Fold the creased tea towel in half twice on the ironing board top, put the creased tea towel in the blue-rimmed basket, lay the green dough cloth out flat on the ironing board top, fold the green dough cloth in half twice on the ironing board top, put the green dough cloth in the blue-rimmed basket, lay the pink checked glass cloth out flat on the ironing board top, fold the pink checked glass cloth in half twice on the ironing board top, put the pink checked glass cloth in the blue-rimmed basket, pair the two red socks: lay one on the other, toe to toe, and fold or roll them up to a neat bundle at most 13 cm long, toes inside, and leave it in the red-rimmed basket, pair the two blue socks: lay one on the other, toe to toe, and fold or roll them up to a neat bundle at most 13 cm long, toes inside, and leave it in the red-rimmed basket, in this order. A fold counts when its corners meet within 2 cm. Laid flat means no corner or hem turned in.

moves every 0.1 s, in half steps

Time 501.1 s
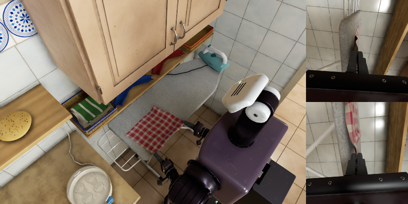C554 R546808433420511559491401507002e634734397 L497808378440511579493401508002e517747278

R500440496501500502500 L499444494502500499500
R502440495499500503500 L499442494
R501442493 L499442494502500499500e482488464
R501442493 L498440492e488488463
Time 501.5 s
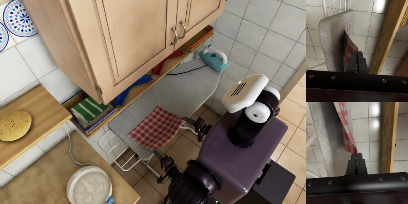C554 R546795432420511559492401507002e641727403 L497795377440511579492401508002e511744270

R501442493 L500440491
R503442492 L498442492
R503442492 L500444491
R502442490 L500442491
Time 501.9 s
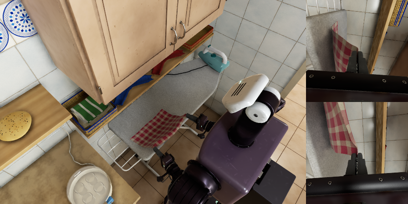C554 R547782431420511559492401507002e646719408 L497782376440511579492401507002e507741264

R502442490 L502442490
R503442489503500501500 L503444487503500501500
R506442486504500503500 L506444486504500503500e506490472
R508442485 L508442485
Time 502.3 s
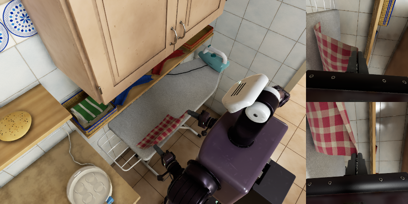C554 R547770429420510559493400506002e649712412 L497770374440510579493400506002e506739258

R510442484502500504500 L507442483502500504500
R510444484e517472503 L506444481
R509444482504500503500e522472495 L507444483504500503500e510490475
R510442484504500503500e519472497 L507444483e518490473
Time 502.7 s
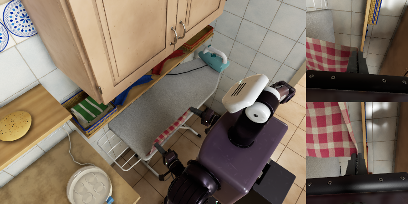C554 R550757426420508559494400505002e653705413 L499757371440508579494400505002e506736253

R511442486504500503500e516470501 L508444485504500503500e508490480
R511446486e513470503 L506446486e498490487
R509456487502500504500e512476501 L505456488
R506468490e509484495 L504470491
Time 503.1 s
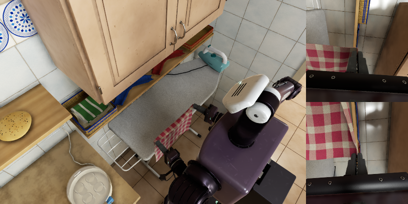C554 R552746423420506559496400504002e656698414 L500746368440506579496400504002e506734249

R502482495 L502484495503500501500
hold
hold
hold
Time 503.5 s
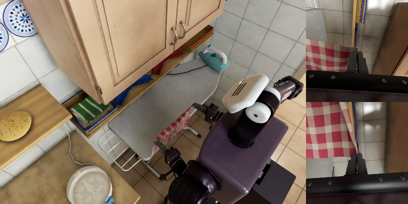C554 R552744423420505559496400503002e657697414 L500744368440505579496400503002e506734249

hold
hold
hold
hold
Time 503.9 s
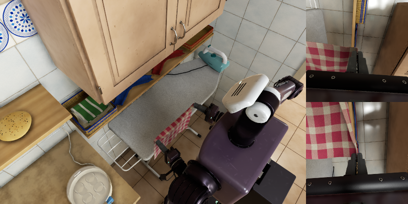C554 R552744423420505559496400503002e657697414 L500744368440505579496400503002e506734249

hold
hold
hold
hold
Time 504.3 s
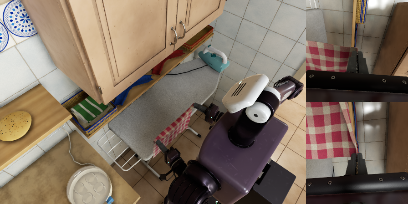C554 R552744423420505559496400504002e657697414 L500744368440505579496400503002e506734249

hold
hold
hold
hold
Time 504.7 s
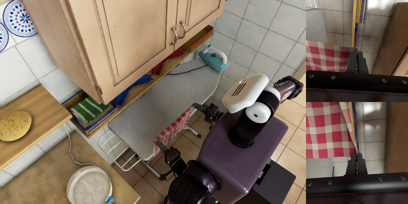C554 R552744423420505559496400504002e657697414 L500744368440505579496400503002e506734249

hold
hold
hold
hold
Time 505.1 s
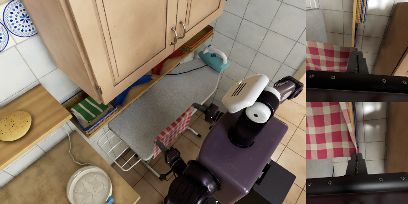C554 R552744423420505559496400504002e657697414 L500744368440505579496400503002e506734249

hold
hold
hold
hold
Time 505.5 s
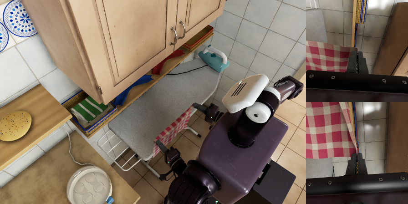C554 R552744423420505559496400504002e657697414 L500744368440505579496400503002e506734249

R501510497 L501510497
R501524497 L501522497
R501534497499500498500 L502534499499500498500
R502540499 L502542499
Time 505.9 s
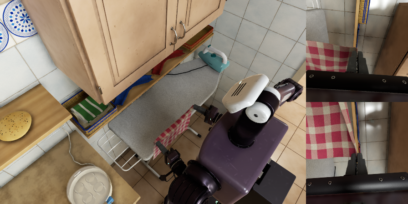C554 R552749423420506559496400504002e657700411 L501749368440506579495400504002e507734249

R500546500499500498500 L501548497497500499500
R500550500498500496500 L501550497497500499500
R500546500 L501546497498500496500
R498538501496500497500 L499538498498500496500
